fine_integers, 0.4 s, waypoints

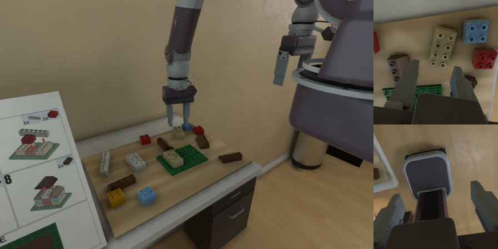R 331 -115 228, 0 0 -100, 0 -100 0, 94. L 515 179 74, -1 1 -100, -22 -97 -1, 46. Base. Camera -39 471 379, 77 -45 -45, -51 -86 1
33055,-11534,22847,31407,3,-18,9400,51498,17862,7445,-31143,3522,145,4560,0,0,0

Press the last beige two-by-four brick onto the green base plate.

33068,-11500,22831,31404,2,-46,9400,52989,16874,5814,-31095,4049,32,4560,-5,3,-1
